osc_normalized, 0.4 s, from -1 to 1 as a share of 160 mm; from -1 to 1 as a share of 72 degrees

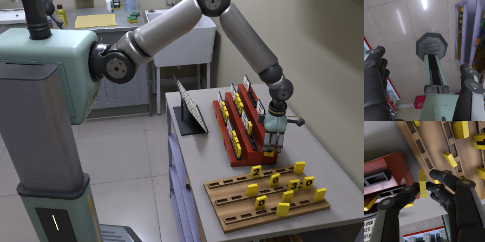R 71 -758 152, 0 -1 -100, -100 4 0, 6, tips 0 -15 145, 23 18 147, 0 8 147, -23 18 147. L 381 151 433, 0 0 -100, 0 -100 0, 126, tips 0 76 145, 23 -74 147, 0 -74 147, -23 -74 147. Base. Camera -849 -524 890, 82 8 -57, 9 -100 0

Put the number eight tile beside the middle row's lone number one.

[0.282, 0.129, 0.352, 0.002, -0.005, -0.420, 1.00, 0.000, 0.000, 0.000, 0.000, 0.000, 0.000, 0.000, 0.000, 0.000, 0.000, 0.000, 0.000, -0.001, 0.002, 0.000, 0.000, 0.000, 0.000, -1.00, 0.000, 0.000, 0.000, 0.000, 0.000, 0.000, 0.000, 0.000, 0.000, 0.000, 0.000, 0.000, 0.000, 0.000, 0.000]
